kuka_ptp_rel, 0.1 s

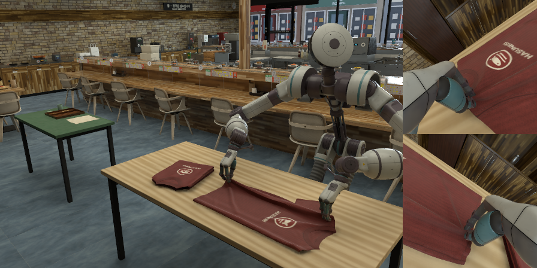R joints 49 57 -41 116 31 -65 49, 660 -302 56, 0 1 -100, 100 -1 0, 0, tips 23 49 153, 31 67 155, 4 58 153. L joints 51 58 -43 115 31 -64 49, 664 299 56, 0 0 -100, -100 1 0, 0, tips 22 -44 154, 30 -64 155, 6 -65 155. Torso joints 451. Base. Camera 2020 898 909, -66 -69 -30, -71 70 -4

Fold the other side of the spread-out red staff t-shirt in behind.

R: PTP_REL {A1 1.18, A2 -0.47, A3 0.17, A4 -0.56, A5 0.85, A6 -0.76, A7 -0.80}
L: PTP_REL {A1 1.19, A2 -0.46, A3 0.18, A4 -0.49, A5 0.89, A6 -0.80, A7 -0.77}
L: GRIP(0.3)
